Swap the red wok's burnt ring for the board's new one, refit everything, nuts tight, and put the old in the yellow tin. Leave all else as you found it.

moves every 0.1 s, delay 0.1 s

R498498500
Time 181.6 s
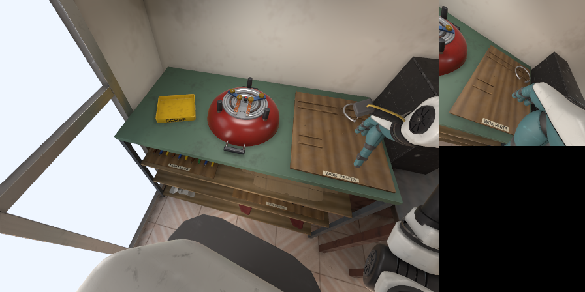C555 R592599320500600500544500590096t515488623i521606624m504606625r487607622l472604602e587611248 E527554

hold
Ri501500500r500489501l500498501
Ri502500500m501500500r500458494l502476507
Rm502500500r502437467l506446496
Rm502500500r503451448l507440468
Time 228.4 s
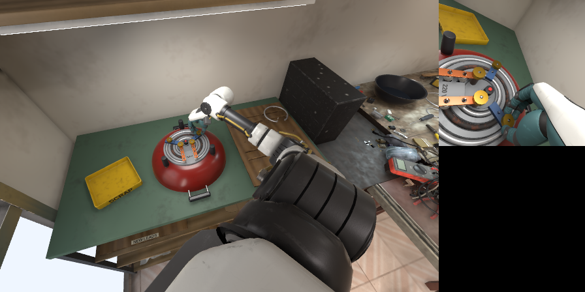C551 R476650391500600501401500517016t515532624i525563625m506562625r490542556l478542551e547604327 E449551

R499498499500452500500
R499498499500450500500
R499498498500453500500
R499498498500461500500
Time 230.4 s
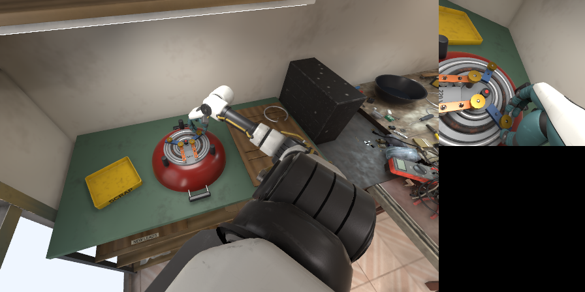C551 R476648391501600500415500553028t515525624i524569626m506568625r490540563l478540557e552609320 E449551

R499499499500552500500r500500502
R499500499500555500500r500500502l501500501
R499500499500556499500
R499501499500557499500
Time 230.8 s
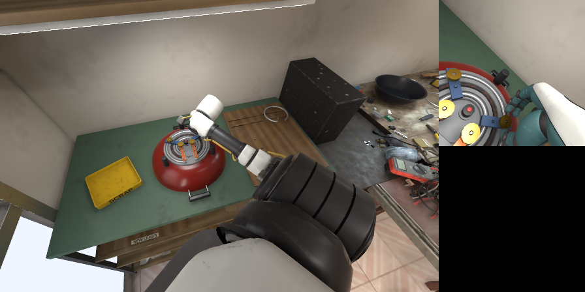C551 R476648391499600500471500596028t515525624i524569626m506568625r490540565l479539559e535621311 E449551

R499502499500557499500
R499502499499556499500
R499501499499556499500
R499501498499553499500
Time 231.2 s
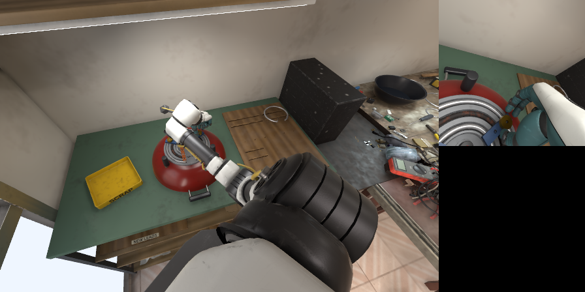C551 R476649391499600500547500588028t515525624i524569626m506568625r490540566l479539559e511622309 E449551

R500501498499545499500
R500500498499534499500
R500499498500518499500
hold
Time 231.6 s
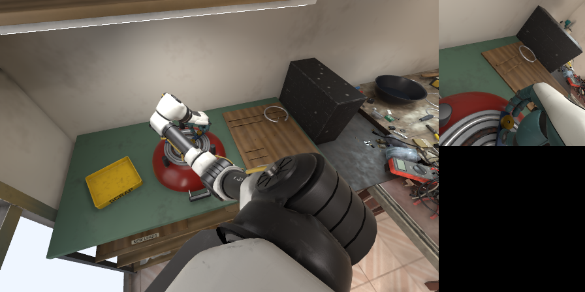C551 R477650391500600500587500549028t515525624i524569626m506568625r490540566l479539559e499616313 E449551

hold
hold
Rt500504500i500496500m500498501
R500498499500499500500t500505500i500495500m500496501
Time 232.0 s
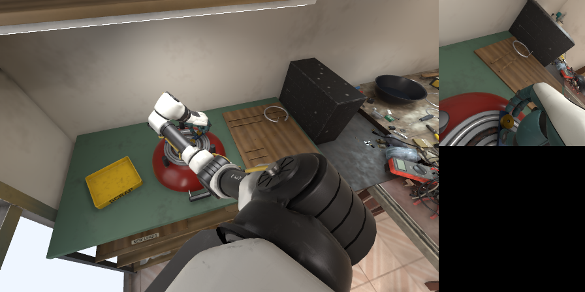C551 R476650391500600500588500547028t515525624i524569626m506568625r490540566l479539559e499615313 E449551

Rt500505500i500494500m500495500
R500498499500499500500t500500499i500494500m500494500
R500498499500498500500t500502499i500499499m500499499
R500498499500497500500t501509498i499497499m500498499r500500499l500500499
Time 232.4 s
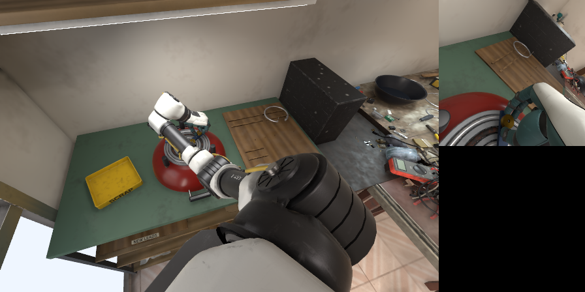C551 R476650391500600500588500548020t515528624i524563626m506563626r490540566l479539559e499616313 E449551

R500498498500492500500t501516496i499495498m500495497r500500497l500500497
R500498498500485500500t502518495i499493498m500493497
R501498499500470500500t501516495i499492497r500500497l501500497
R501498499500456500500t501514496i499492498m500494498r500500497
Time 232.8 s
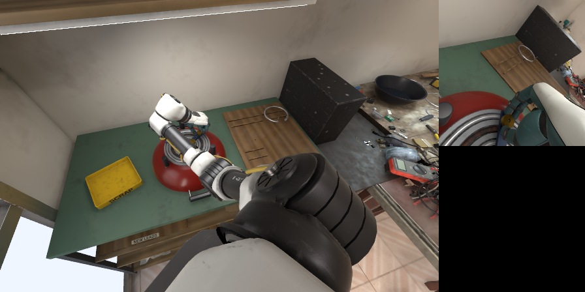C551 R476650391500600499579500561017t515531624i524563625m506563625r490540563l479539557e504619311 E449551

R501498499500447500500t501512497i499494499m500495499l500500498
R501498499501445500500t501514496i499493498m500495498r500500497l500500498
R500498499501445501500t500516495i499492497m500494497l500500498
R500498499500445501500t500517495r499501497l500501498
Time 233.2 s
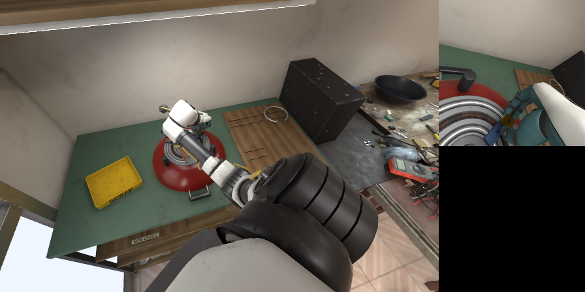C551 R476650391501600500518500598017t516530624i524563625m506562625r491540559l479539554e525624308 E449551

R500498499500445500500l500501498
R499498499500445500500m499495498
R499498499500447501500
R499498499499449501500r500501499l500501499
